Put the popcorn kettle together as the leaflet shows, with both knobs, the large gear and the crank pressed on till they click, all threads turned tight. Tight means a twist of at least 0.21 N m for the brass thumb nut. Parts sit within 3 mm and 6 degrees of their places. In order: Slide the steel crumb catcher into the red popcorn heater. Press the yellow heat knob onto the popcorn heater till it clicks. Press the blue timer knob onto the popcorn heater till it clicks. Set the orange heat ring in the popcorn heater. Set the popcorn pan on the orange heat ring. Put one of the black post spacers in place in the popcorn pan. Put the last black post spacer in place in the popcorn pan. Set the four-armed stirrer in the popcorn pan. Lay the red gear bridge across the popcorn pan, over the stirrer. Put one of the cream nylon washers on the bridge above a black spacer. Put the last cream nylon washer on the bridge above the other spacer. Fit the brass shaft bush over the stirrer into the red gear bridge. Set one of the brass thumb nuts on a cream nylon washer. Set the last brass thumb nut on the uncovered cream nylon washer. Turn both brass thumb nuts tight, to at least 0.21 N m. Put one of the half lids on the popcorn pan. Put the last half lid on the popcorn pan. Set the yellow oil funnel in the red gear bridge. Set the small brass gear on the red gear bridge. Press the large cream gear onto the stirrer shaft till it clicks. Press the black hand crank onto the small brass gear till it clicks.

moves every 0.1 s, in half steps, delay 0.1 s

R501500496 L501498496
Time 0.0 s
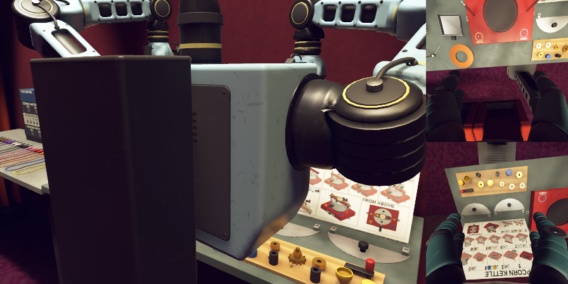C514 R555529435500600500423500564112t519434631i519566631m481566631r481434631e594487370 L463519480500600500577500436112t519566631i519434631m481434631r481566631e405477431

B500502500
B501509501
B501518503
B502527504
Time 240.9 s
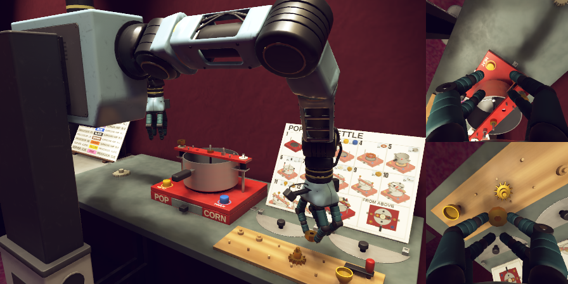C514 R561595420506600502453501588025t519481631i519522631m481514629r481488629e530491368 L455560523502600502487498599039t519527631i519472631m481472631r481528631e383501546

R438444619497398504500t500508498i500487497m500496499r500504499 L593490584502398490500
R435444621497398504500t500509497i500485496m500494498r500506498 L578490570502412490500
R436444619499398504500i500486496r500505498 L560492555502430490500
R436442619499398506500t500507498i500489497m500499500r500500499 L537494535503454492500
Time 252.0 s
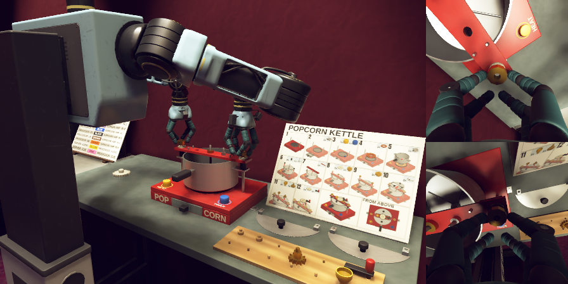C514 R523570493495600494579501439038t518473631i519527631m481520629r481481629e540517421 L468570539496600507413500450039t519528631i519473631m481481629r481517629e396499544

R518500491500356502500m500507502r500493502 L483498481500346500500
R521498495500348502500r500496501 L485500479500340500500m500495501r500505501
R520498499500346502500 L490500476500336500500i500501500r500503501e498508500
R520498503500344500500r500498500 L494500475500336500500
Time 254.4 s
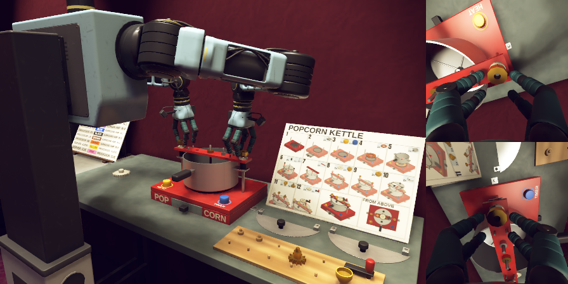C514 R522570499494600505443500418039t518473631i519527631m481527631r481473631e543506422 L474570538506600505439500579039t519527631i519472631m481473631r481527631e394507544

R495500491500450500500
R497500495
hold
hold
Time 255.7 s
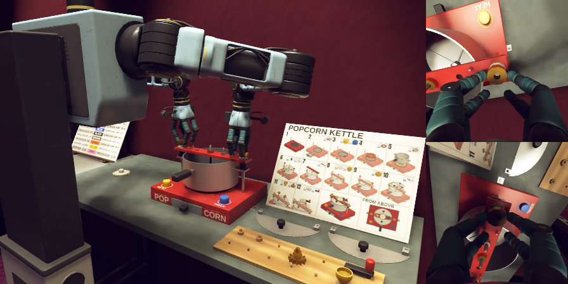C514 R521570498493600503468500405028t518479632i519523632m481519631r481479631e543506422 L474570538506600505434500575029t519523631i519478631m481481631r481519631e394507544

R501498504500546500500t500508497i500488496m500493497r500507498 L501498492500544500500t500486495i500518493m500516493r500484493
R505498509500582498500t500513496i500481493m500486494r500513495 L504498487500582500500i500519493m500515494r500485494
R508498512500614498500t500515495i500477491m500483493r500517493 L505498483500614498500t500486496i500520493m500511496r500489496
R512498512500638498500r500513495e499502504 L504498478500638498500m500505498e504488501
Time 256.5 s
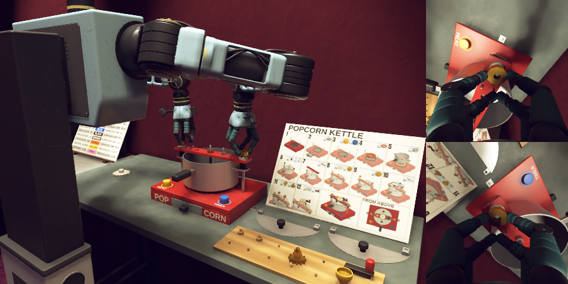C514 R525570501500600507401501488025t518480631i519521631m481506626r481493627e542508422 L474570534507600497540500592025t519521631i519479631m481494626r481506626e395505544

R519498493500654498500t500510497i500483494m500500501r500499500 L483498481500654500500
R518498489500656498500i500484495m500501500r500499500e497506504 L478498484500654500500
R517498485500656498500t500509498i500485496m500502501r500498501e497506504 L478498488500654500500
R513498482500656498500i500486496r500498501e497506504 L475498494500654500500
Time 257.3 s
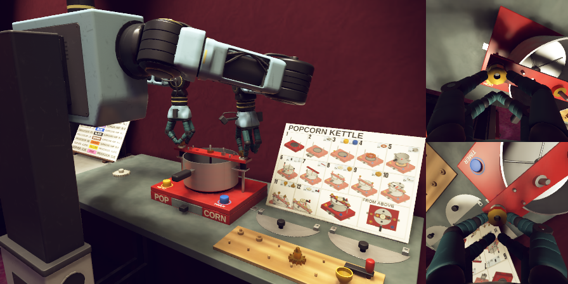C514 R530570497508600499495501600025t518480631i519522631m481509628r481489628e542510422 L468570531496600493589500454025t519520631i519479631m481494626r481506626e395503544

R491498478500656498500m500504501r500496501 L481498515500654502500
R487498480500656500500 L487498518500654502500
R485498481500656500500t500509497i500486496m500497499r500502499 L490498521500654500500
R480498485500654500500t501512496i500483494m500493497r500507497 L494498521500656500500
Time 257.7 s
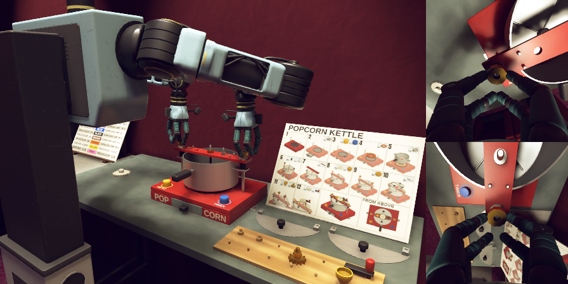C514 R529570493505600494570501572026t518479631i519521631m481512629r481486629e541513422 L466570534492600498527500404025t519520631i519479631m481494626r481506626e395501544

R478498488500654498500t501513496i500481494m500492497r500508497e496512499 L499498520500656500500t499488496r500496498
R477498492500654498500i500482494 L505498521500656500500
R476498498500654498500t500512496i500483494m500498499r500502499 L509498518500654500500m500503499
R475498502500656500500t500510497i500485495m500501501r500499501 L512498516500654500500
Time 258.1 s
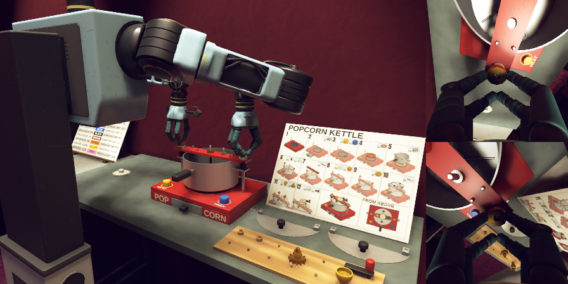C514 R525570492499600492600501499025t519480631i519521631m481506626r481492627e541515421 L466570538493600504448500414025t518520631i519479631m481494626r481506626e396500544

R477498506500652500500t500509497i500487495m500503501r500497501 L514498512500650500500
R483498507500630500500i500488496m500504501r500496501 L515498509500630500500
R487498508500602500500t500508497m500504501r500496501e495510503 L512498504500602500500
R491498505500564500500m500502501r500498501e499500504 L508498501500566500500
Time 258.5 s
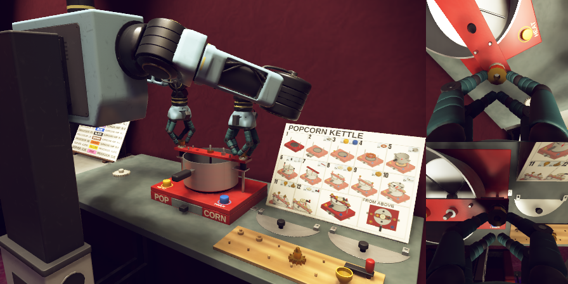C514 R522570493494600495571501429025t519480631i519521631m481510628r481488628e540518421 L469570540498600508403500475025t518520631i519479631m481493626r481506626e396499545

R496498501500534500500t500510497i500485495m500498500r500502500e499498504
Rt500513496i500481493m500494498r500507498
Ri500479493m500492497r500508497
R498498498i500480493m500495498r500505498
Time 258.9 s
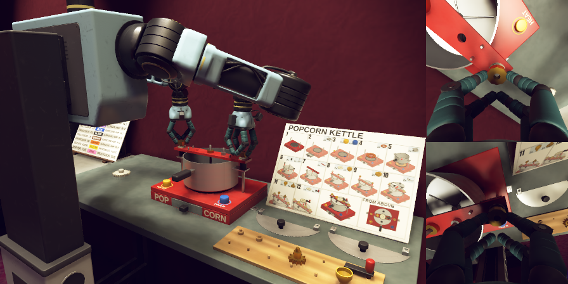C514 R522570494493600495563501423025t519480631i519521631m481506627r481492627e540518421 L469570540499600508401500485025t518520631i519479631m481493626r481506626e396498544

Rt500511497i500482494m500499500r500501500
Rt500508498i500488496m500501500r500499500 Lt500491498i500515495r500497499
Rt500503499i500496499m500500499r500500499 Lt500497500i500505499m500501500r500499500
R498498498500496500500t500499500i500501500m500501500r500499500 L498498500500496500500t500501500i500499500m500499500r500501500
R501498496500480500500t500497500i500503500m500503500r500497500 L494498497500480500500t500503499i500497500m500497500r500503500
R503498494500456500500t500495500i500505500m500505501r500495501 L490500496500456500500t500504499i500495500m500495500r500505500
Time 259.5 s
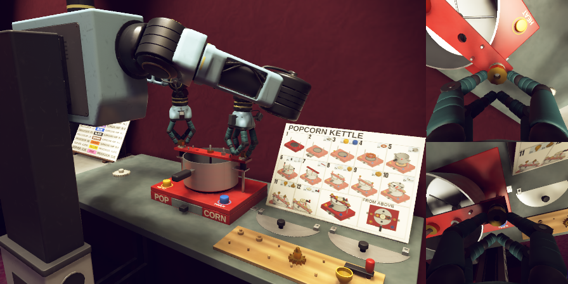C514 R522570493493600495567501426030t519477631i519523632m481508627r481490627e540518421 L469570540498600508402500480030t518523631i519477631m481492627r481508627e396498544

R508498491500420500500t500492500i500507500m500515503r500487503 L487500494500418500500t500507500i500493500m500486503r500514503
R512500490500386500500t500496499i500504499m500516503r500486503 L483500491500386500500t500505501i500495500m500485504r500515504
R516500490500364500500t500499500m500514503r500488503 L482498487500362500500t500501500i500499499m500487503r500514503e504504499
R519500493500352500500m500509502r500492502 L483498483500352500500t500499500i500501500m500491502r500509502e500502500
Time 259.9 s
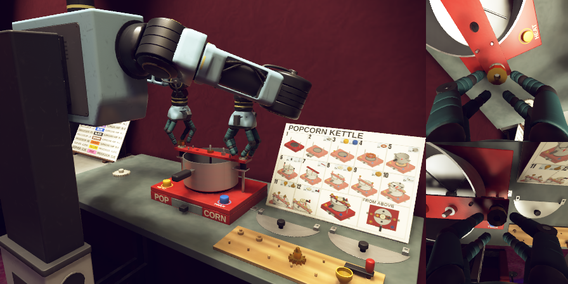C514 R524570492497600492597501474039t519472631i519528631m481523630r481477630e540516421 L467570538494600506429500430039t518528631i519472631m481477630r481523630e396499544

R521498497500348500500i500499500e507480507 L485498479502348500500i500501500
R522498502500346500500 L488500478502346500500r500503501
R519496507500346502500r500498500 L494498477500346500500
R518498511500346502500m500501500 L498500475500344500500
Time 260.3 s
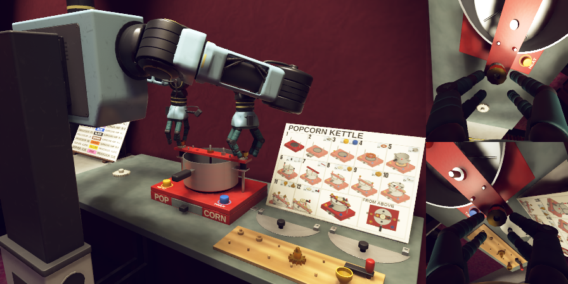C514 R528570493503600492585501552038t519473631i519527631m481526631r481474631e541514422 L466570535492600500502500400038t518527631i519473631m481474631r481526631e396500544

R514498514500346502500 L504500476500344500500
R509498518500344500500 L508500479500346500500
R505498519500344500500e503484505 L511498482500346500500
R503498521502346500500e503484505 L513500484500346500500
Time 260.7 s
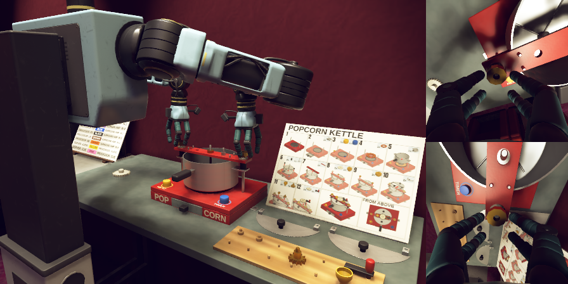C514 R530570495507600496530501595038t519473631i519527631m481527631r481473631e541512422 L467570532493600494567500426038t518527631i519473631m481474631r481527631e395502544

R497498520500346500500e503484505 L516498487500346500500
R493500519500346502500e503486505 L520500491500346500500
R489500518500346500500 L521498495500346500500
R485500518500346502500 L520498501500344500500
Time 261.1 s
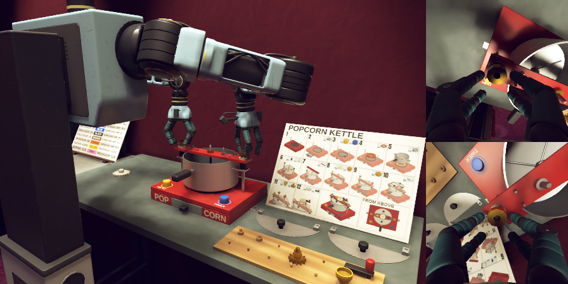C514 R529570499507600503442501582038t519473631i519527631m481527631r481473631e542509423 L471570531500600492600500509038t518527631i519473631m481474631r481527631e395503544

R481498515502346500500 L519498505500344500500
R478498511502344502500 L516500511500344500500
R477498506502344500500 L514500512500346498500
R476498500500346500500e502490502 L512500516502346498500
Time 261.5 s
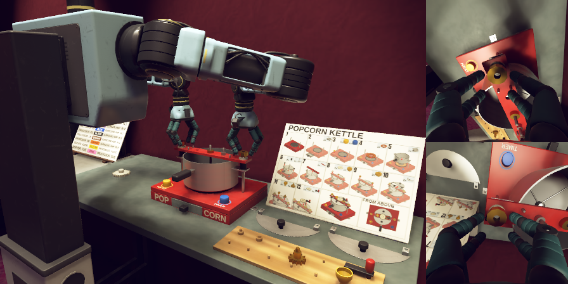C514 R526570501502600507403501523038t519473631i519527631m481527631r481473631e542509422 L473570532506600494569500572038t518527631i519473631m481474631r481527631e395505544

R476498496500346500500e502488502 L507498519502346500500
R477498492500346500500e502488502 L503498521500346500500
R480498488500346502500e502492502 L498498522500346500500
R480498485502350502500e502492502 L495500519500350498500
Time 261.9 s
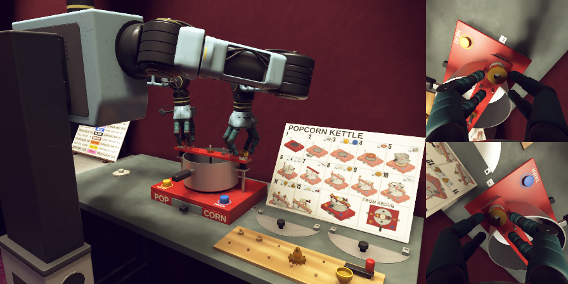C514 R523570500497600506416501445038t519473631i519527631m481527631r481473631e543507422 L475570535508600500495500600038t518527631i519473631m481474631r481527631e395506544

R484498485500370502500 L493500517500370498500
R488498486502398500500 L492498513500398498500
R493498491500436500500 L493498507500434500500
R495500493500466500500
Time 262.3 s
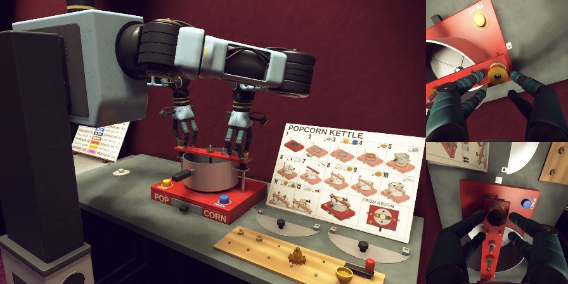C514 R521570498493600503463501407038t519473631i519527631m481527631r481473631e543506422 L474570538507600505439500579038t518527631i519473631m481474631r481527631e394507544

hold
R498500498
hold
R498498500
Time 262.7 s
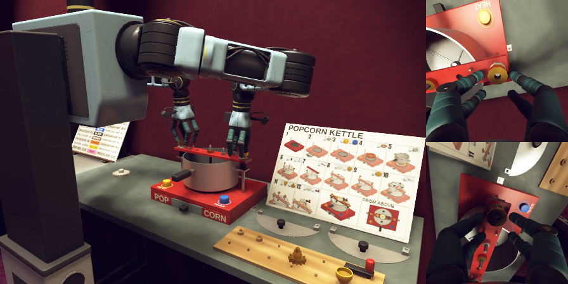C514 R521570498493600503468500405038t519473631i519527631m481527631r481473631e543506422 L474570538506600506434500575038t518527631i519473631m481474631r481527631e394507544

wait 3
R498498500
hold
hold
Rt500506500i500495500m500495500r500505500 Lt500495500i500505500m500505500r500495500
hold
Rt500506500 Lt500495500i500505500r500495500
Rt500505500i500499500m500495500r500505500 Lt500495500i500505500m500505500r500495500
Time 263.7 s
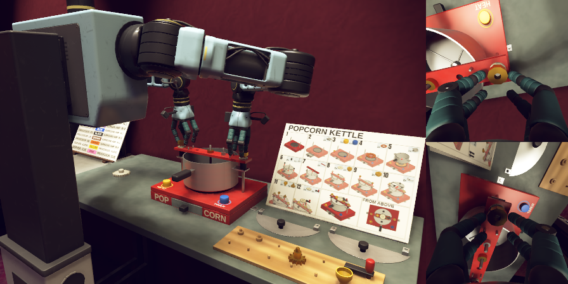C514 R521570498493600503468500405030t519477631i519524631m481523631r481476631e543506422 L474570538506600506434500575030t518523631i519476631m481477631r481523631e394507544

Rt500500499i500501500m500496500r500505500 Lt500499500i500502500m500502500r500498500
R498498500500502500500t500503499i500496499r500503499 L498500498500502500500t500497499i500505499m500505499r500495499
R498498500500520500500t500508497i500488497m500491497r500509497 L501500496500520500500t500492497i500512496m500511496r500488496
R501498504500544500500t500513496i500480494m500485494r500515494 L501500492500544500500t500487495i500519492m500517493r500482492
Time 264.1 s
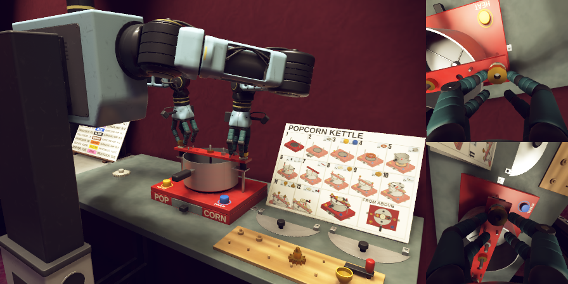C514 R521570498493600503468500405029t519478631i519524631m481519631r481481631e543506423 L474570538506600505434500575026t518522631i519479631m481481630r481519631e394507544

R505498509500582500500t500514495i500479493m500484493r500516494 L504498488500582500500i500518493
R508498512500614498500t500515495m500488495 L505498483500614500500t500486496i500520493m500511496r500489496e504490501
R512498512500638498500i500479493m500494498 L502498478500638500500t500487496m500506498r500495498e506488501
R516498511500648498500 L498498475500648500500r500495499e506488501
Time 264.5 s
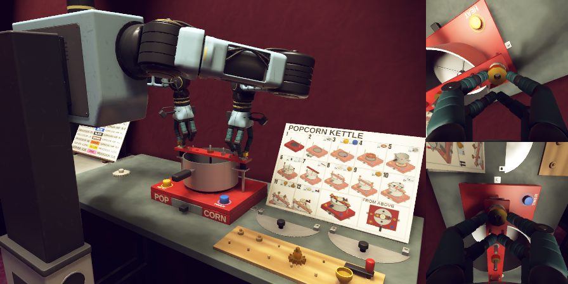C514 R522570500495600505432500427025t518480631i519522631m481506626r481494626e543507423 L474570537507600502471500596024t519520630i519480631m481493626r481506626e395506544

R519498507500654498500 L494498475500654500500
R520498503500654498500 L490498476500654500500
R519498497500656498500i500480493m500497499r500503499 L485498479498654500500
R519498493500654498500e497506506 L483498481498654500500
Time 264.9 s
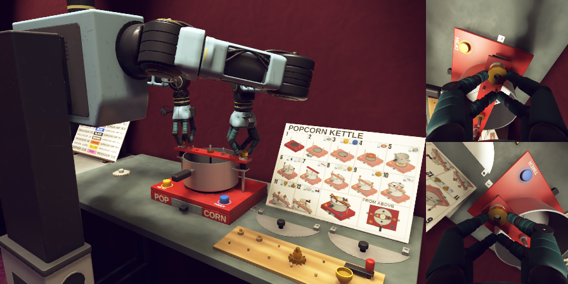C514 R525570501500600507400501498025t518480631i519522631m481506626r481493626e542508423 L474570533507600496549500587024t519520630i519480631m481493626r481506627e395505544

R516498488500654498500t500513496i500481493e497506504 L480498485498654500500
R514498486500654498500m500498499r500503499e497506504 L478498488500656500500i500519493m500504498r500496498
R511498484500656498500i500482493r500502499e497508504 L475498494500656498500
R509498481500656498500t500512496i500483494e497508504 L474498498500656500500
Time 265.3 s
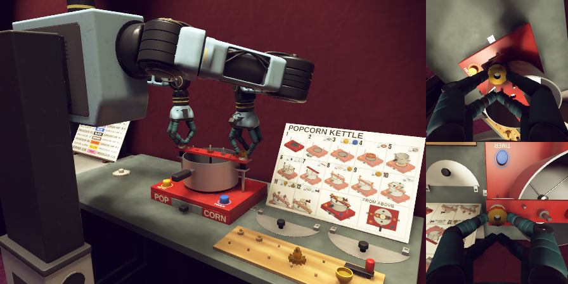C514 R529570500506600504430501572025t518480631i519521631m481506626r481493627e542509422 L471570531501600492597501524024t519520630i519480631m481493626r481506627e395503544

R504498478500656498500m500499499 L475498502500654500500t500489496i500518493r500497498
R500498478500654498500 L477498506500654500500t500489497m500503499
R496498477500654500500 L480500511498654500500r500497499
R491498478500654500500 L481500515500656500500i500519493m500504499
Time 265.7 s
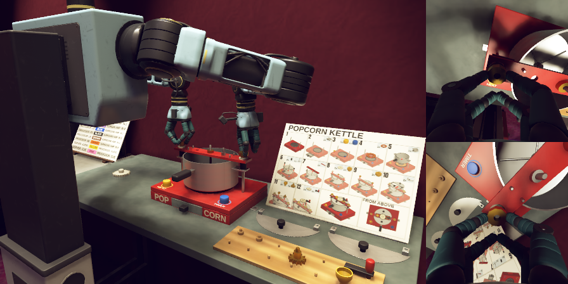C514 R530570496508600498515501599025t518479631i519521631m481507626r481493626e542511422 L467570532495600494578500437024t519520631i519480631m481493627r481506626e395502544

R487498480500656500500e496514501 L487498518500656500500
R483498483498656498500t501514496i499482494m500497499r500503499e495514503 L491498519500656500500
R480498487498656498500e495514503 L494498521500654500500t500490497i500517494m500502499r500498499
R477498490500654498500e496514501 L499500520500654500500t500491497i500515494m500501499r500499499
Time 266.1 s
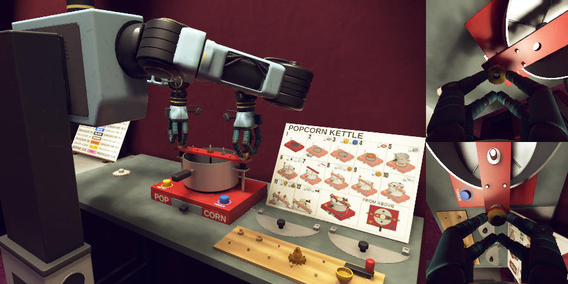C514 R528570493504600493576501565025t518479631i519521631m481507626r481493626e541513422 L466570535492600499517500402024t519520631i519480631m481493627r481506627e395501544

R477498494500654500500e496514499 L505500521500656500500t500492498i500514495m500499500r500501500
R474498498500654500500t500513496i499484495m500499500r500501500 L509500518500656500500t500493498
R475498504500656500500t500511496i499485495r500499500 L513498516500656500500t500492498
R477498506500652500500i499486495m500501500 L514498512500650500500t500491497i501516494m500502499r500498499
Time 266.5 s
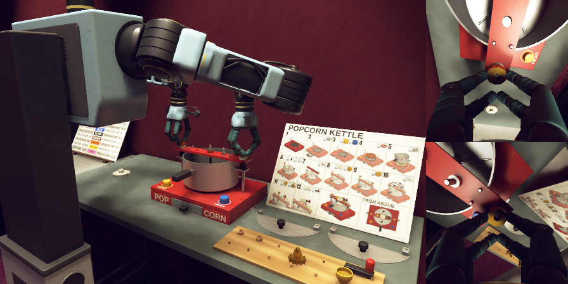C514 R525570492498600492599501489025t518480631i519521631m481507627r481493627e540516421 L466571538494600505440500420024t519520631i519479631m481492627r481507627e396499544

R481498507500630500500t500509498i499487496m500502501r500498501 L515498509500630500500i501517494r500497499
R485500506500602500500i499487496 L512498504502602500500i501517494
R491498505500564500500i499486495 L508498501502566500500t500490497i501517494m500503499
R494500501500534500500i499487496 Li501517494
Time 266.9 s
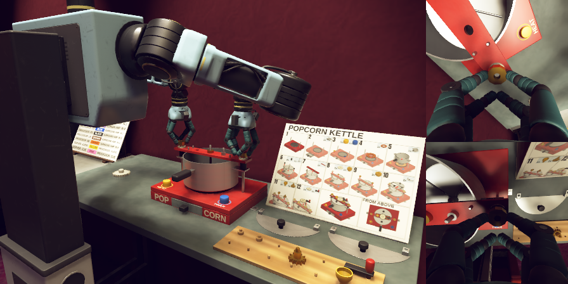C514 R522570494493600495571501429025t518480631i519522631m481509627r481491627e539518421 L469571540498600508403500475024t519520631i519480631m481493627r481506627e396498545

Rt500507498i499489497m500502501r500498501
Rt500506498i499490497m500504501r500496501 Li501516494m500502499
Ri499492497m500505501r500495501
Rt500505498i499492498 Lt499491498i501515495m500501500r500499500
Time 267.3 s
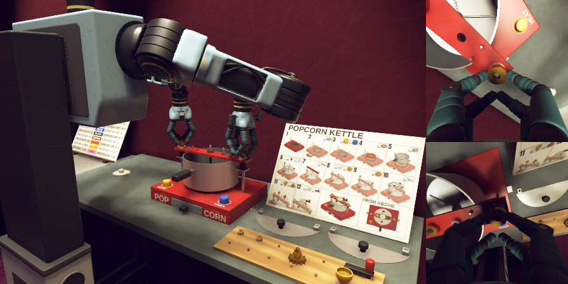C514 R522570494493600495563501423026t518480631i519522631m481511628r481489628e539518421 L469571540499600509401500485024t519520631i519480631m481493627r481507627e396498545

Rt500504499i499494499m500502501 Lt500493498i501512496
R498498498t500501500i500498500m500499500r500501500 Lt500498499i500504499m500501500r500499500
R498498498500496500500t500499500i500501500 L496500497500496500500t500501500i500499500m500499500r500501500
R501498496500480500500t500497500i500503500m500501500r500499500 L494500497500480500500t500503500i500497500m500497500r500503500
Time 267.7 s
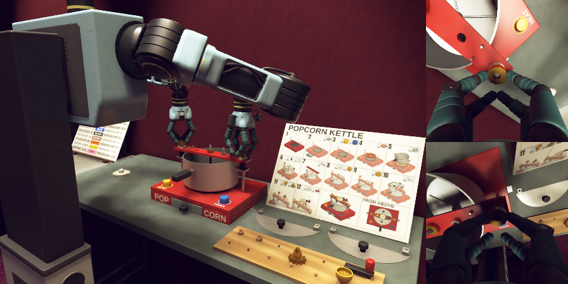C514 R522570494493600495564501423027t518479631i519523631m481513629r481487629e539518421 L469570540499600509401500484025t519521631i519479631m481493627r481507627e396498545

R503498494500456500500t500495500i500505500m500504500r500496500 L490500496500456500500t500505500i500495500m500495500r500505500
R508498491500420500500t500493499i500507499m500511501r500489501e505484505 L487498494500418500500t500508500i500492500m500486502r500514502
R514498490500386500500t500495500i500503500m500511502r500489502 L483498491500386500500t500504500i500495500m500485503r500515503
R518500491500364500500t500498500i500500499m500510502r500490502 L482498487500362500500t500501500i500498500m500487503r500514503e504502499
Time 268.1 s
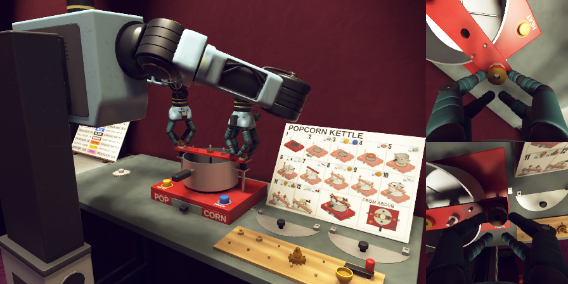C514 R523570493494600494581501441038t518473631i519528631m481519629r481481629e540517421 L468571539496600508408500460038t519528631i519473631m481485628r481515628e396499544

R519500493500352500500i500498500 L483500483500352500500m500492502
R521500497500348500500 L485500479500348500500r500505501
R520498501500346500500m500502500 L489498478500346500500m500497501
R519498507500346500500r500499500 L494498477500346500500
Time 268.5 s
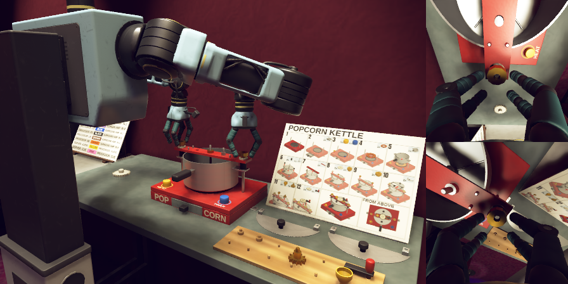C514 R526570492500600492599501514038t518473631i519527631m481526631r481474631e541514422 L466571537492600503462500407039t519527631i519472631m481475631r481526631e396500544

R516498511500346502500r500499500 L498498475500346500500
R514498514500346502500e505482507 L502500476500346500500
R512498516500346502500e505480507 L508500479502346500500
R507498519500346500500 L511500482502346500500
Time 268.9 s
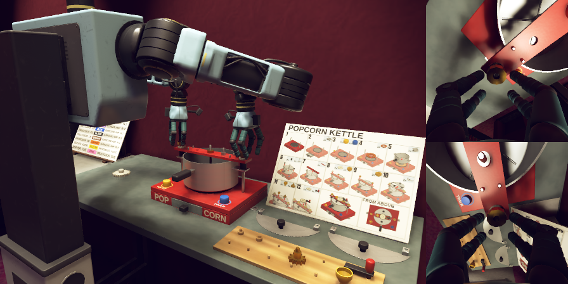C514 R529570494506600494557501582038t518473631i519527631m481527631r481473631e541512422 L466570533492600496542500409038t519527631i519472631m481473631r481526631e395502544

R503498521500346500500 L515498484500346500500
R496498522502344500500 L518498487500346500500
R492498521500344500500 L518500491500344500500
R489498518500346502500 L519500497500344500500
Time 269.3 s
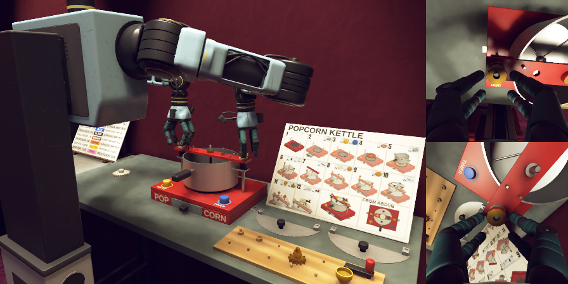C514 R530570498508600500479501598038t518473631i519527631m481527631r481473631e542510423 L469570531497600492595500468038t519527631i519472631m481473631r481526631e395504544

R485500518500346502500e503488505 L520498501500346498500e500504498
R482500513500346502500e504486503 L519498505500346498500e498500500
R478498511502346500500 L517498509500346500500
R477498504502346500500 L514500512500346500500
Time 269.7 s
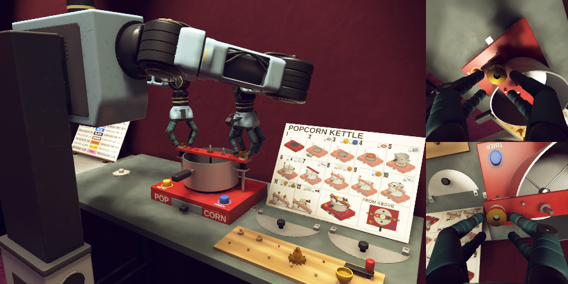C514 R528570501504600505414501552038t518473631i519527631m481527631r481473631e542508423 L472570531504600493588500548038t519527631i519472631m481473631r481526631e395504544

R475498502502346500500 L512500516500346500500
R476498496500346500500 L507500517500346500500
R477498492500346500500 L505498521500346500500
R478498488500346502500e502490502 L498498522500344500500
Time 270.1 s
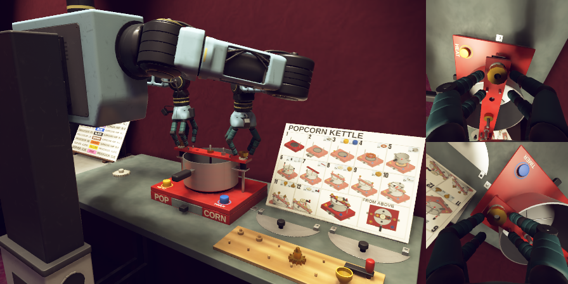C514 R524570501499600507404501473038t518473631i519527631m481527631r481473631e542508423 L474571534508600498526500597038t519527631i519472631m481473631r481526631e395505544

R480498485500350502500 L494498521500348498500
R484498485500370502500 L493500517502370498500
R490498486502398500500 L492500513502398498500
R493498491502434500500 L493500507500436500500
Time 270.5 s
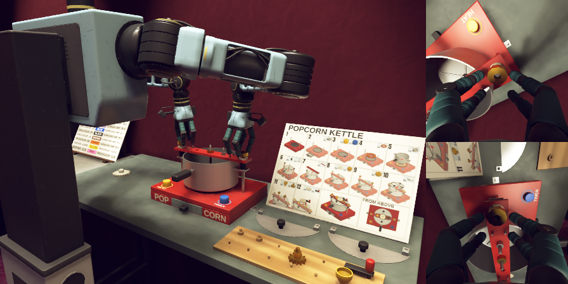C514 R521570499493600504454500411038t518473631i519527631m481527631r481473631e543506422 L474571538507600505446500584038t519527631i519472631m481473631r481526631e394506544

L495498503500466500500
hold
hold
hold
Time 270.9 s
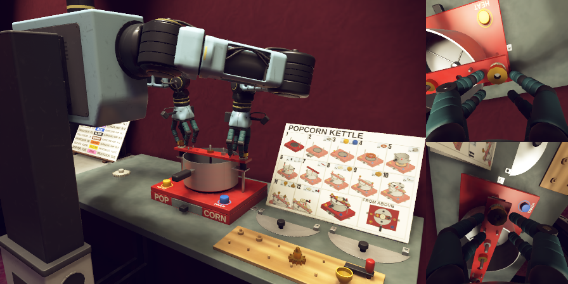C514 R521570498493600503468501405038t518473631i519527631m481527631r481473631e543506422 L474570538506600506434500575038t519527631i519472631m481473631r481526631e394507544

hold
Rt500505500i500495500m500495500r500505500 Lt500495500i500505500m500506500r500496500
hold
Rt500505500 Lt500495500i500505500m500506500r500496500
Rt500505500i500495500m500495500r500505500 Lt500495500i500505500m500505499r500496500
